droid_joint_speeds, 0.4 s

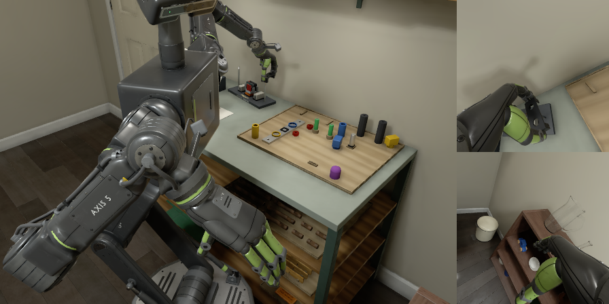R joints -34 75 79 119 89 -99 15, 314 -461 358, 0 0 -100, 100 0 0, 96, tips 15 -12 123, 21 106 124, 4 106 125, -13 107 122, -28 104 102. L joints 41 128 -87 95 80 -25 62, 140 752 174, 1 0 -100, -33 -94 0, 65, tips 15 -7 125, 23 -87 125, 6 -87 125, -10 -43 56, -22 -42 51. Torso joints 441. Base. Camera 407 -826 801, -24 80 -55, 96 27 -1

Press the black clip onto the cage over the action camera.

[0.00, 0.00, 0.00, 0.00, 0.00, 0.00, 0.00, 0.00, 0.000, 0.000, 0.000, 0.000, 0.000, 0.000, 0.000, 0.000, 0.000, 0.000, 0.000, 0.000, 0.000, 0.000, 0.000, -0.20, -0.20, 0.22, -0.63, 0.25, -0.85, 0.80, 0.47, 0.000, 0.000, 0.000, 0.000, 0.000, 0.000, 0.000, 0.000, 0.000, 0.000, 0.000, 0.000, 0.000, 0.000, 0.000, 0.000, 0.000, 0.000, 0.000]
